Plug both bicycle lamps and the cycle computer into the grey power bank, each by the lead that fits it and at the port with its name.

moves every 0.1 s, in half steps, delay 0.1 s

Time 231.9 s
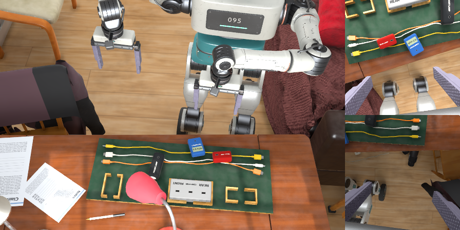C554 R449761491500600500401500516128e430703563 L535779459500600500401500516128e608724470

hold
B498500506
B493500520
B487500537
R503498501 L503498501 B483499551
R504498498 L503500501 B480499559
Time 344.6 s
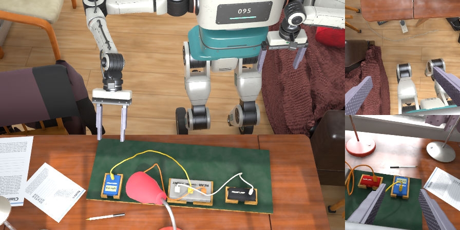C554 R443789433494570429400500508069e423742553 L596779508500600500400500490128e670725516

hold
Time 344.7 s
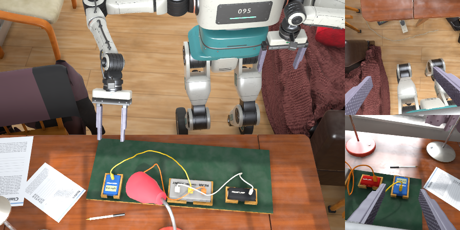C554 R443789433494570429400500508069e423742553 L596779508500600500400500490128e670725516

done
